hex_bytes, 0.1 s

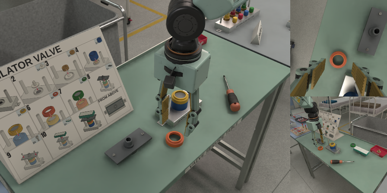R 92 657 643, 0 100 1, -81 0 58, 74. Camera 736, 0 66 75, 100 0 0

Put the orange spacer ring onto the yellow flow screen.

8117FF837800800800949
